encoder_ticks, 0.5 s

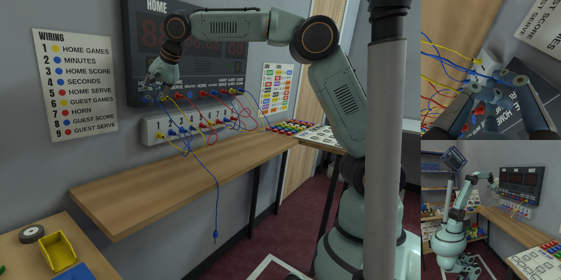R joints -32 16 66 -23 64 36, 566 248 1132, 49 -1 -87, 87 -1 49, 19, tips 0 28 102, 10 6 147, -11 6 147. Torso joints 154. Base. Camera -92 719 1262, 62 -72 -32, -74 -67 5
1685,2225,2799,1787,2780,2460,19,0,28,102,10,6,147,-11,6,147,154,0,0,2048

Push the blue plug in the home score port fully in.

1685,2225,2800,1787,2779,2461,0,0,28,100,-5,-1,140,6,-1,139,154,0,0,2048
